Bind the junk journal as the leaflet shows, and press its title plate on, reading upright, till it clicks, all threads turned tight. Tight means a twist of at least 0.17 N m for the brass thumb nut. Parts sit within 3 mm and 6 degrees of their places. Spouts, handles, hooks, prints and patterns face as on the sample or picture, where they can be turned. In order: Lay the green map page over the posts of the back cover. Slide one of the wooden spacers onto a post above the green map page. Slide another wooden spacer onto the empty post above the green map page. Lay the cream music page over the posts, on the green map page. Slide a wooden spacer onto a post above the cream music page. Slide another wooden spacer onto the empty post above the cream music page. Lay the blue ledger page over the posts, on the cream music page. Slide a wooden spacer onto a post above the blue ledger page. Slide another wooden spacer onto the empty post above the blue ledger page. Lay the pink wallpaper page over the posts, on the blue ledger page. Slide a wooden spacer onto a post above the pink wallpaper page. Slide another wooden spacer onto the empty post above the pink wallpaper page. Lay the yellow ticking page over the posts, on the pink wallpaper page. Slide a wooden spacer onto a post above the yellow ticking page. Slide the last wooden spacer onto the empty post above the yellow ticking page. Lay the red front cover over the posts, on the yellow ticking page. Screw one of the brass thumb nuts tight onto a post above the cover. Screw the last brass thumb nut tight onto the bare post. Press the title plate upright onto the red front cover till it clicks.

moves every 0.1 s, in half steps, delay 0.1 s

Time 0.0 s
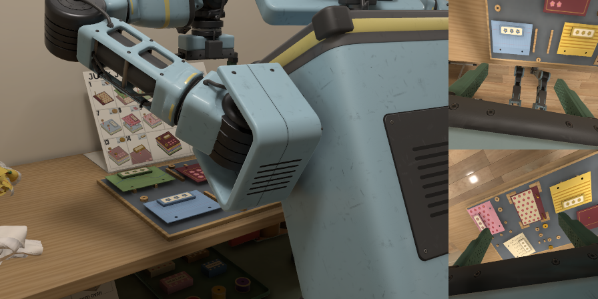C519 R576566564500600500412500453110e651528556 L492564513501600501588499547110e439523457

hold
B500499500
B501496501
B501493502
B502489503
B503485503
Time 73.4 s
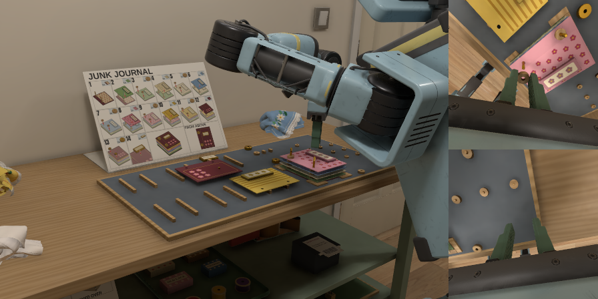C519 R618623602500600499581500559031e687553635 L564607562500600500530500595019e504537514

L500512500
L500524500502498499500
L498530501
L498530501e500508504
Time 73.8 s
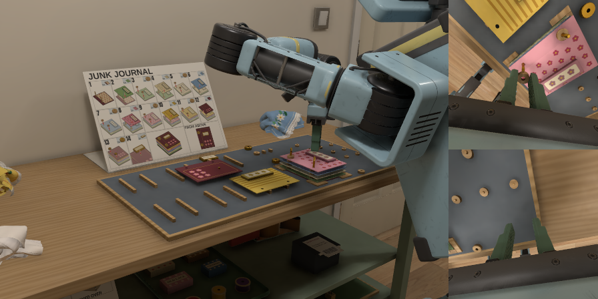C519 R618623602500600499581500559031e687553635 L564611562501600501529499596019e504540515

L500526500e500506504
L500520500
L500528500
L500536500
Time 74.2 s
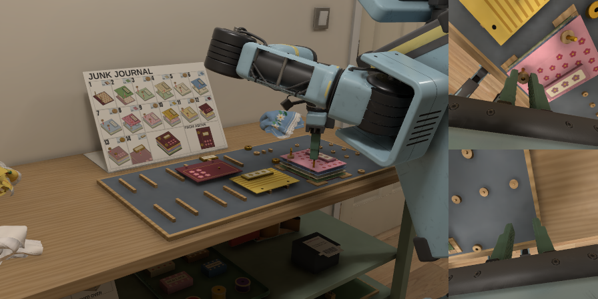C519 R618623602500600499581500559031e687553635 L564617562501600501529499596019e504542516

L500532500
L500520500
L500510500
hold
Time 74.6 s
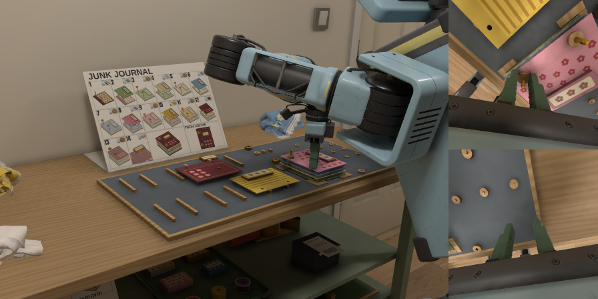C519 R618623602500600499581500559031e687553635 L564622562501600501529499596019e504545517

hold
L500500500500500500512
hold
hold
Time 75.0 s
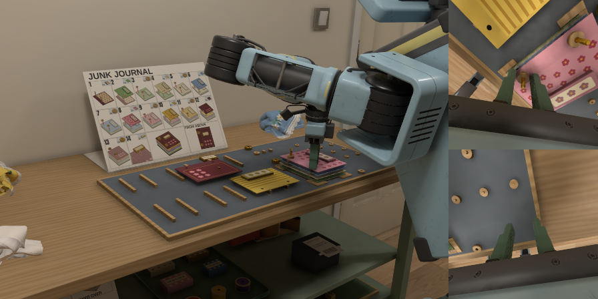C519 R618623602500600499581500559031e687553635 L564622562501600501529499596031e504545517

hold
L500498500
L500488500
L500476500
L493460499
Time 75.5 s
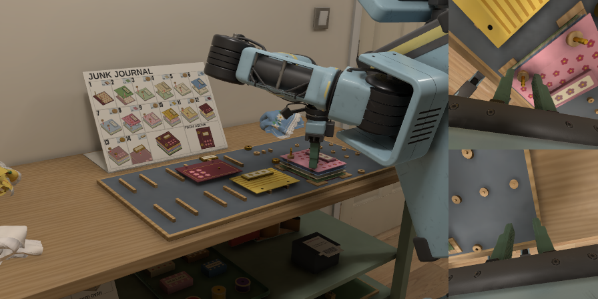C519 R618623602500600499581500559031e687553635 L564619562501600501529499596031e504544516

L481452499500496500500
L457464496500486500500e487478459
L433482493500476500516
L425500493499470498500
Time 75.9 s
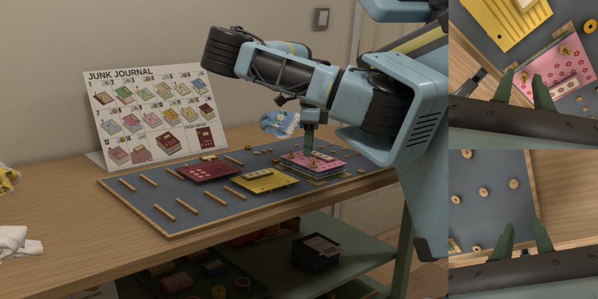C519 R618623602500600499581500559031e687553635 L555612561501600501519498598039e500540507

L429510495497466499500
L445514496498464501500
L460510497501464502500
L469508497501466502500
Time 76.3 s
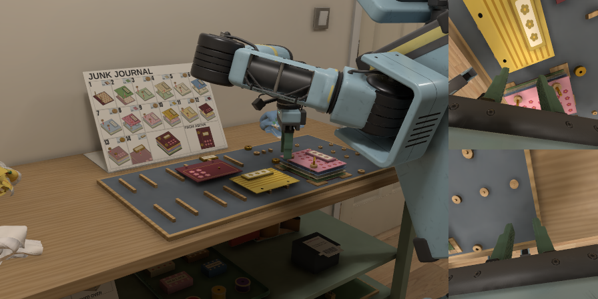C519 R618623602500600499581500559031e687553635 L542614560501600501493499600047e497543498

L469508497500464500500e497498481
L467510498500464500500
L467508498500464500500
L470510498498464501500
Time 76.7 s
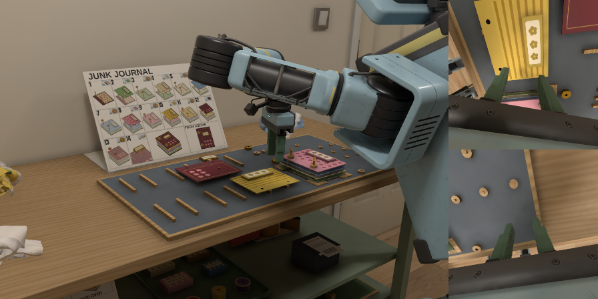C519 R618623602500600499581500559031e687554635 L535616559501600501466499594047e496544494

L469512497498466501500
L469512497500468500500
L469514497500472500500
L474516498500482500500
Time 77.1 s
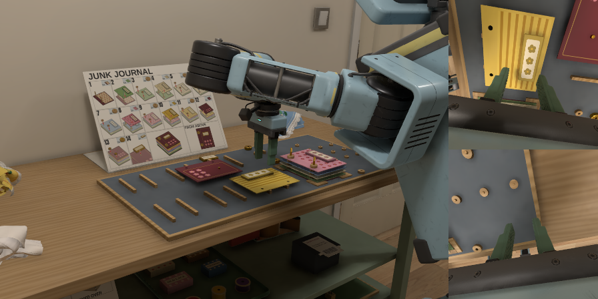C519 R618623602500600499581500559031e687554635 L528618559501600501444500583047e495546491

L479516500500492500500
L488510500
hold
hold
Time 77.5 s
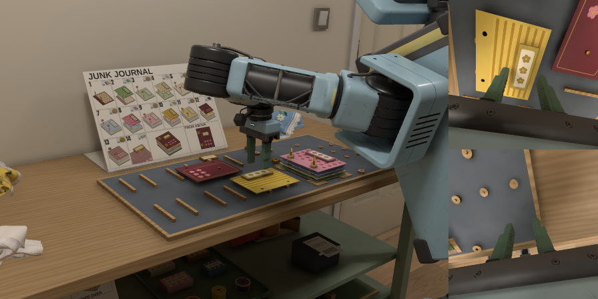C519 R618623602500600499581500559031e687554635 L525621559501600501441500581047e494547490

L500510500501500502500
L499520498
L500526500
L500526500
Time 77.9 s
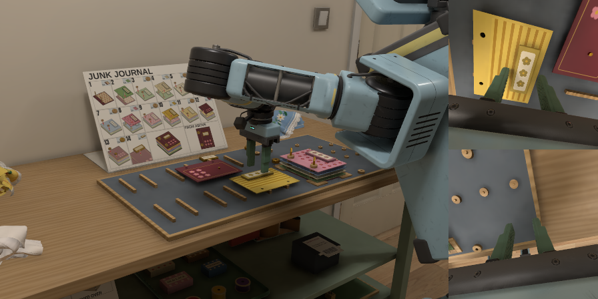C519 R618623602500600499581500559031e687554635 L525624558500600501441499581047e494549490

L500522500
L500514500
hold
L500502500
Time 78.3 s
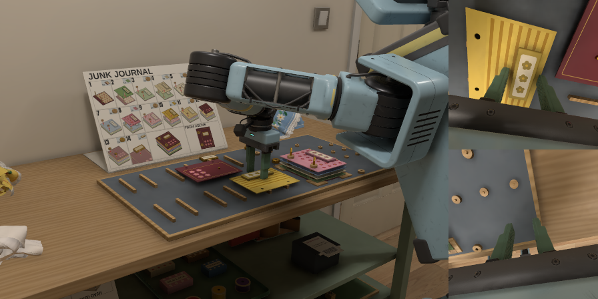C519 R618623602500600499581500559031e687554635 L525628558500600501441499581047e494550491

L500500500500500500482
hold
hold
hold
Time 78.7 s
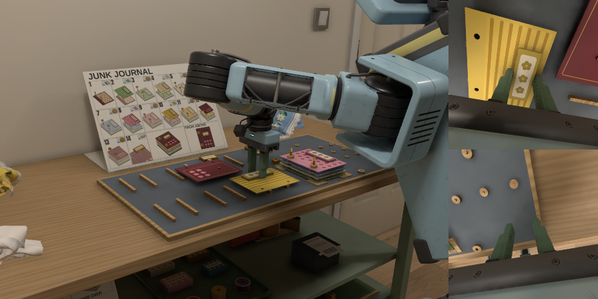C519 R618623602500600499581500559031e687554635 L525628558500600501441499581033e494550491

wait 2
L500488500
L501472502
L503450501500502500500
L504436503500504500500
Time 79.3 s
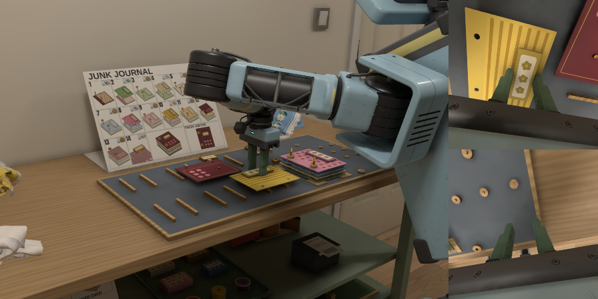C519 R618623602500600499581500559031e687554635 L525625559500600501441499581033e494549490

L515442508500514500500e507470508
L527458512500526500500e510472522
L533474519500534500500
L535486518500536500500
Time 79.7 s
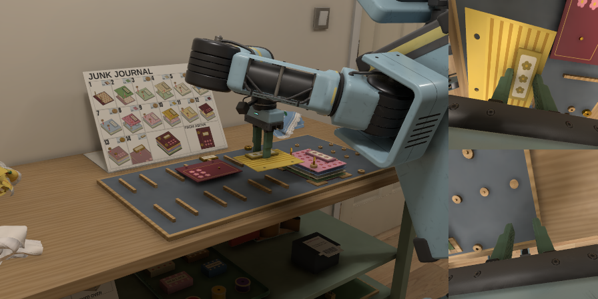C519 R618624602500600499581500559031e687554635 L530612561500600501453499588033e496543493

L535488518500536500500
L536494517500538500500
L537496518500538500500
L537498518500536500500
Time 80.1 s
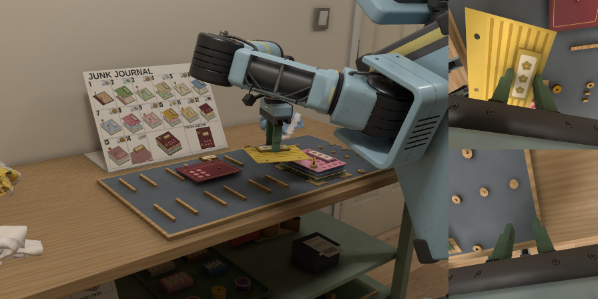C519 R618623602500600500581500559031e687554635 L538610564500600501480499598033e498542500

L536500519499536498500
L535500518499538498500e515492535
L536500517500538500500e514494534
L537498518500538500500e515498535
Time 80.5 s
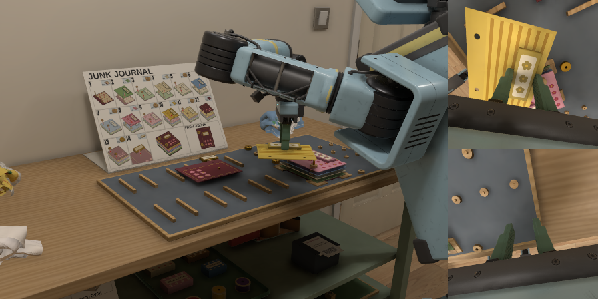C519 R618623602500600499581500559031e687554635 L546610568500600501508499600033e500541508

L537500518500536500500e515502535
L536500519500536500500e516498534
L535500518500538500500
L536498517502538499500
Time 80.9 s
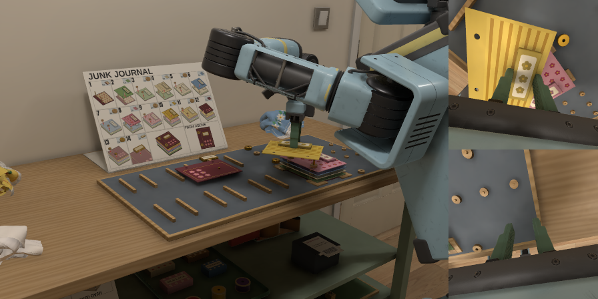C519 R618623602500600499581500559031e687554635 L554610573500600500536499593033e504541516

L537500518502536499500
L536500519500536500500
L537500518500538500500
L536500517500538500500
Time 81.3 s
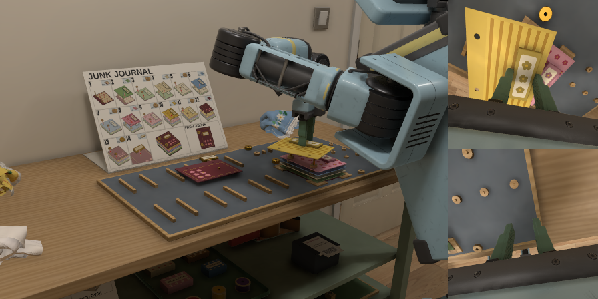C519 R618623602500600500581500559031e687554635 L562610577501600501561499579033e508542523

L536502517500534500500
L537502518500530500500
L532504517500520500500
L526506513500510500500e520500523
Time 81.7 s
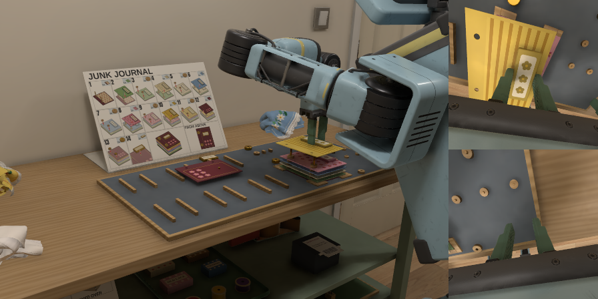C519 R618623602500600499581500559031e687554635 L570610580501600501579499562033e513543530

L513504507500504500500e510494510
hold
L500500500
hold
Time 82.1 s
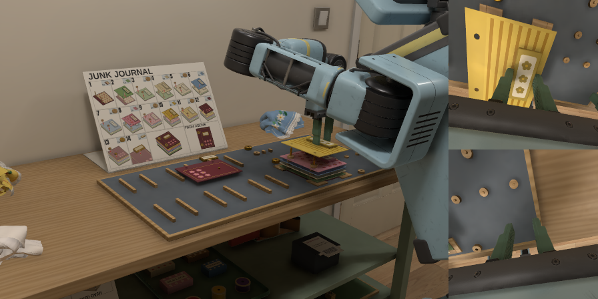C519 R618623602500600499581500559031e687554635 L572611582501600501581499559033e514543531

hold
L500506500
L500512500500502500500
L500514500
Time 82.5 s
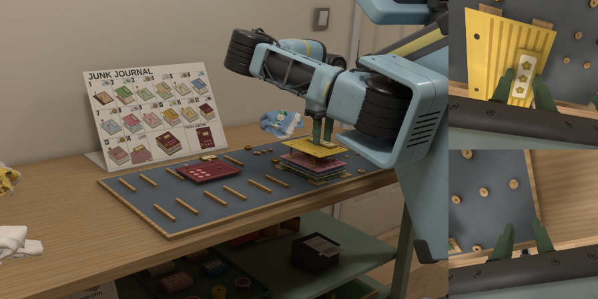C519 R618623602500600499581500559031e687554635 L573612582501600501581499559033e515543532

L500516500
L500522500
L500526500
L500524500
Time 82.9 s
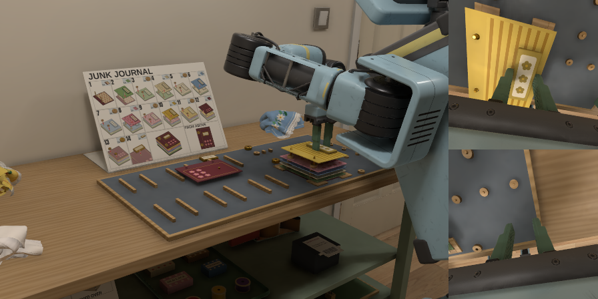C519 R618623602500600499581500559031e687554635 L573617582501600501581499559033e514546532

L498516501
hold
L500502500
hold
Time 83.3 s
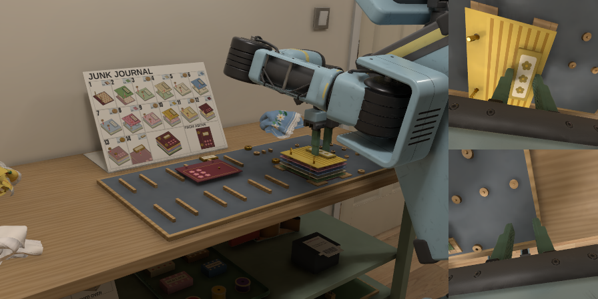C519 R618623602500600499581500559031e687554635 L572619582501600501581499559033e514547533

hold
L500500500500500500510
hold
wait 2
L500494500
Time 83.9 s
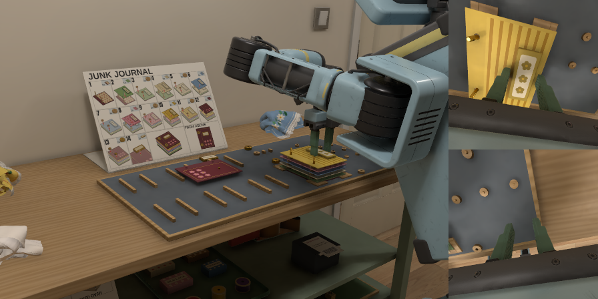C519 R618623602500600499581500559031e687554635 L572619582501600501581499559043e514547533

L498482501
L489470508500496500500
L470466521500490500500
L447476536500480500500
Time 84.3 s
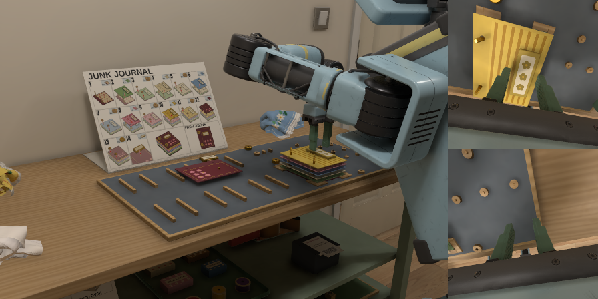C519 R618623602500600499581500559031e687554635 L571614583501600501580499560043e514546532

L427496549500470500500
L421512552500466500488e493510495
L428518548500464500500e498508501
L439516542500462500500
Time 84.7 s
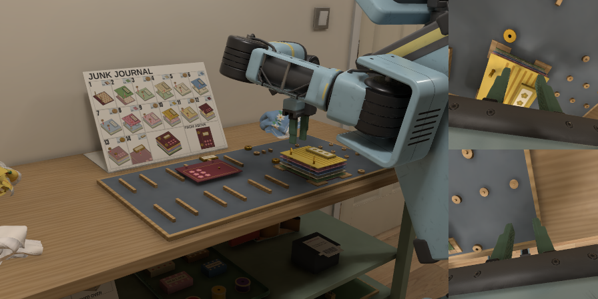C519 R618623602500600499581500559031e687554635 L553614595501600501561499579031e512547530

L450514534500462500500
L455512531501462502500
L457512530501462502500
L457512530500462500500
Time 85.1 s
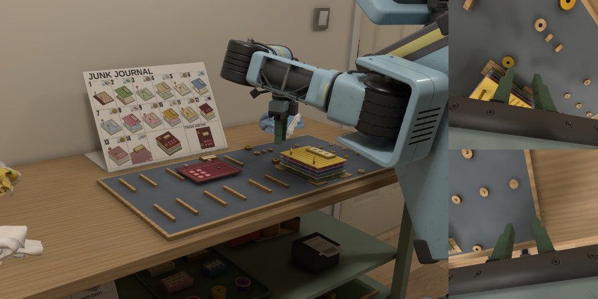C519 R618623602500600500581500559031e687554635 L543617602501600501536499593031e513549531

L457514530500462500500
L457516530500464500500
L456518528501468502500
L461518525501476502500
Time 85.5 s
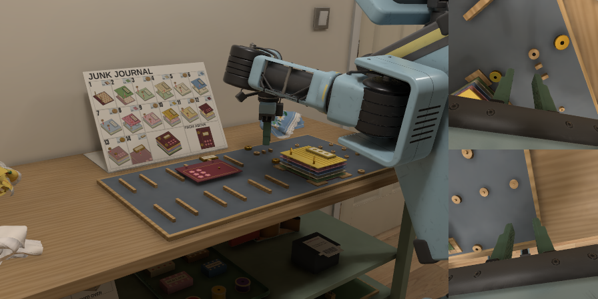C519 R618623602500600499581500559031e687554635 L533621608501600501509499600031e515553534

L472518520500488500500
L483514511
L494506506
hold
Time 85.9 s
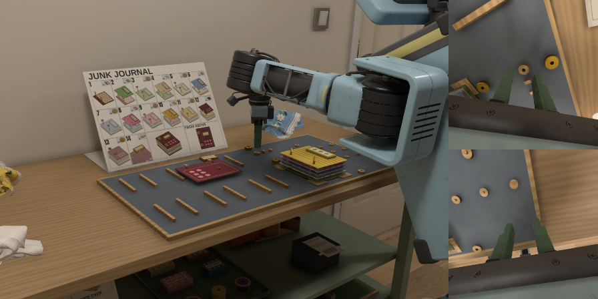C519 R618623602500600499581500559031e687554635 L529624611501600500504500600031e516555536

hold
hold
L499510498
L499520498503498501500
L499526498
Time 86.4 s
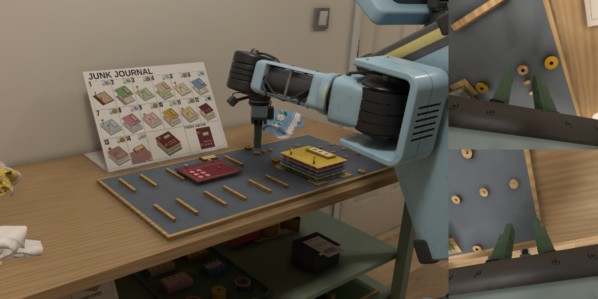C519 R618623602500600499581500559031e687554635 L529625611501600501504499600031e516556536

L498526501
L498522501
L500516500
hold
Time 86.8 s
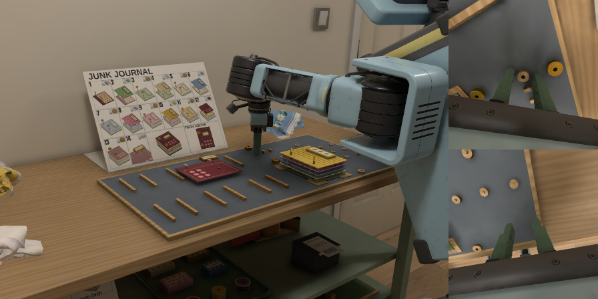C519 R618623602500600499581500559031e687554635 L529630611501600502503498600031e516559536

hold
L500500500500500500469
hold
hold
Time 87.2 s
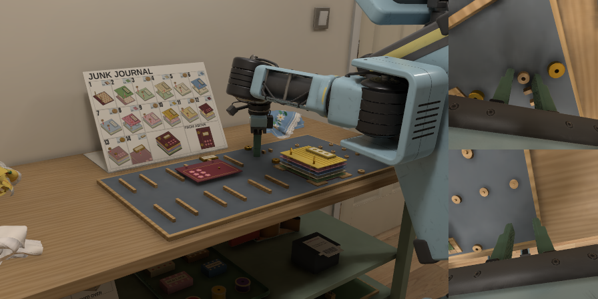C519 R618623602500600499581500559031e687554635 L529631611501600502503498600024e516559536

hold
hold
hold
R495500491 L502488499
R487500480 L504474495
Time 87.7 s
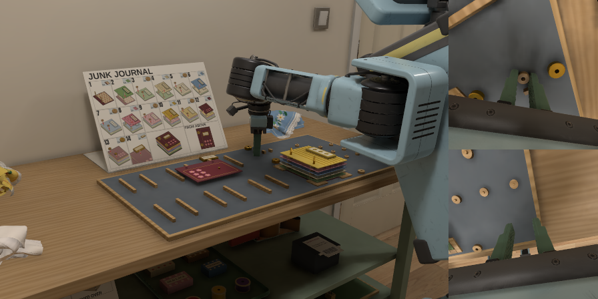C519 R618623602500600499581500559031e686554635 L529631611501600502503498600018e516559536

R475498459 L514456479e487464484
R464498442 L525444462
R455498426 L537440443
R452498419 L547448431
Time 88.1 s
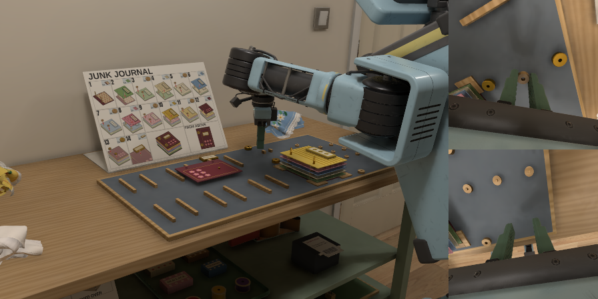C519 R612623592500600500581500559031e672554635 L533620605500600502503498600018e511550530

R454502425e404498486 L552454424497500499500
R460506435e415496482 L554458423
R473508455e442502486 L551464427
R487510475e470510491 L546470434
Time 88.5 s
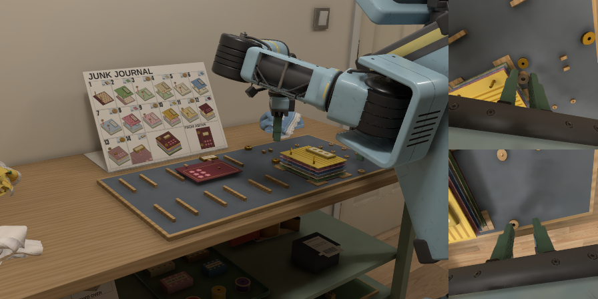C519 R603624576500600500581500559031e654554632 L544610589500600502503498600018e506542520

R493506490 L534480454
R497502499 L521492472
L508500486
hold
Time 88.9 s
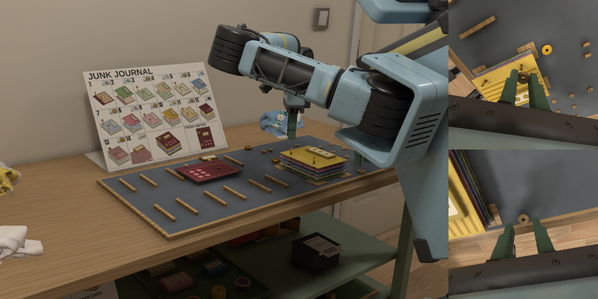C519 R601625575500600499581500559031e652555631 L551607580501600501503499600018e505540517

hold
hold
R500510500500502500500 L501514502
R500520500 L501528502
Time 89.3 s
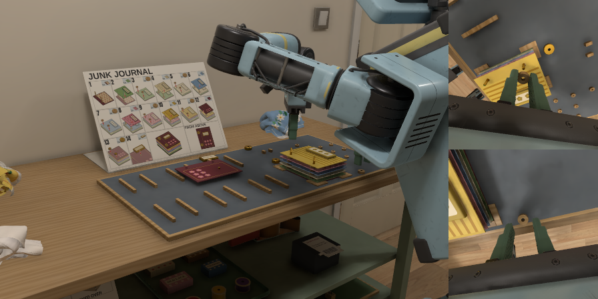C519 R601626575500600499581500559031e652555631 L551608580501600501503499600018e505540518

R500526500 L498534501
R500526500 L498532501
R499522498 L500528500
R500514500500500500469 L502528499
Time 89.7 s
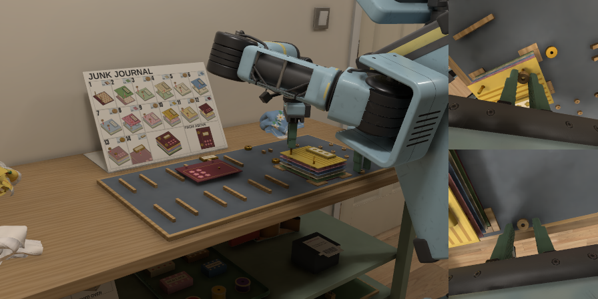C519 R601631574500600499581500558031e652559631 L551615580501600501503499600018e505544519

R500508500 L500526500e504504507
L500522500e503502505
L500512500e502504504
Le501502502
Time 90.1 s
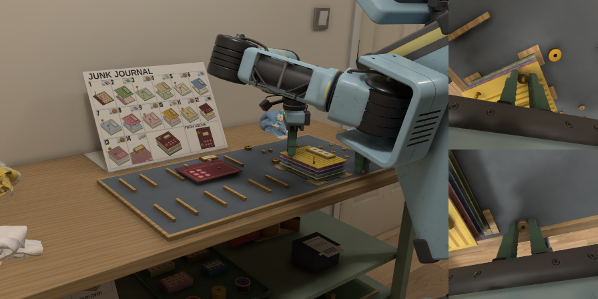C519 R601632574500600499581500558019e652560631 L551619580501600501503499600018e505545520

hold
hold
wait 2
L500500500500502500513
hold
